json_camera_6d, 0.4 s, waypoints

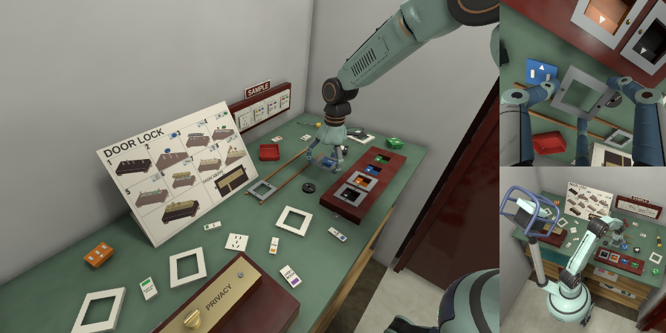R 269 -17 786, 6 80 60, -71 46 -54, 81, tips 0 -46 146, 43 24 147, -44 24 147. Base. Camera 547, -6 -80 -60
{"arm": {"position": [0.269, -0.017, 0.786], "rotation": [0.704, 0.394, -0.591, -0.708, 0.456, -0.539], "gripper": 0.081, "thumb": [0.000, -0.046, 0.146], "index": [0.043, 0.024, 0.147], "middle": [-0.044, 0.024, 0.147]}, "base": [0.000, 0.000, 0.000]}

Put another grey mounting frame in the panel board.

{"arm": {"position": [0.387, -0.020, 0.778], "rotation": [0.704, 0.389, -0.594, -0.708, 0.459, -0.537], "gripper": 0.066, "thumb": [0.000, -0.042, 0.146], "index": [0.030, 0.021, 0.146], "middle": [-0.030, 0.020, 0.145]}, "base": [0.000, 0.000, 0.000]}
